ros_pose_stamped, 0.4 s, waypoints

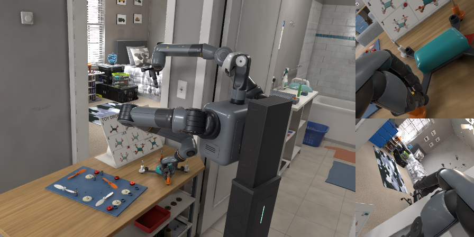R 685 -26 470, 24 -36 -90, 86 -36 37, 96, tips 17 -13 122, 29 106 123, 6 107 125, -18 107 121. L 333 112 48, 3 1 -100, -93 -38 -3, 4, tips 17 -37 124, 24 -57 124, 6 -59 124, -13 -42 56. Base. Camera -689 1024 828, 70 -64 -32, -65 -75 8
right_pose: {position: {x: 0.6851, y: -0.0264, z: 0.4701}, orientation: {x: 0.823, y: 0.523, z: 0.006, w: 0.220}}
right_gripper: {position: 0.0960}
right_thumb: {thumb_x: 0.0169, thumb_y: -0.0127, thumb_z: 0.1219}
right_index: {index_x: 0.0291, index_y: 0.1060, index_z: 0.1235}
right_middle: {middle_x: 0.0056, middle_y: 0.1070, middle_z: 0.1246}
right_ring: {ring_x: -0.0180, ring_y: 0.1068, ring_z: 0.1211}
left_pose: {position: {x: 0.3329, y: 0.1117, z: 0.0482}, orientation: {x: -0.830, y: 0.558, z: -0.009, w: 0.010}}
left_gripper: {position: 0.0043}
left_thumb: {thumb_x: 0.0172, thumb_y: -0.0368, thumb_z: 0.1237}
left_index: {index_x: 0.0244, index_y: -0.0567, index_z: 0.1238}
left_middle: {middle_x: 0.0056, middle_y: -0.0586, middle_z: 0.1243}
left_ring: {ring_x: -0.0135, ring_y: -0.0421, ring_z: 0.0563}
base: {forward: 0.0000, left: 0.0000, turn_left: 0.000}

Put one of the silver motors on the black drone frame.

right_pose: {position: {x: 0.6852, y: -0.0265, z: 0.4699}, orientation: {x: 0.823, y: 0.523, z: 0.006, w: 0.220}}
right_thumb: {thumb_x: 0.0168, thumb_y: -0.0127, thumb_z: 0.1219}
right_index: {index_x: 0.0291, index_y: 0.1059, index_z: 0.1235}
left_pose: {position: {x: 0.3323, y: 0.1116, z: 0.0468}, orientation: {x: -0.829, y: 0.558, z: -0.008, w: 0.008}}
left_gripper: {position: 0.0067}
left_thumb: {thumb_x: 0.0171, thumb_y: -0.0352, thumb_z: 0.1240}
left_index: {index_x: 0.0244, index_y: -0.0584, index_z: 0.1241}
left_middle: {middle_x: 0.0056, middle_y: -0.0603, middle_z: 0.1243}
left_ring: {ring_x: -0.0133, ring_y: -0.0418, ring_z: 0.0566}
